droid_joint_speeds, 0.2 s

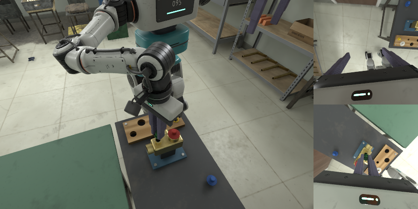R joints 81 50 -67 82 82 -105 107, 522 -339 172, 0 0 -100, -97 -23 0, 15. L joints 136 26 -112 80 -51 98 -131, 462 146 374, 0 0 -100, 0 -100 0, 128. Torso joints 356. Base. Camera 762 -488 610, -58 35 -74, 54 84 -2

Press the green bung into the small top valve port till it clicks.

[-0.01, 0.00, 0.00, -0.01, -0.01, 0.01, -0.01, 1.00, 0.00, 0.00, 0.00, 0.00, 0.00, 0.00, 0.00, 0.00, 0.000, 0.000, 0.000, 0.00]
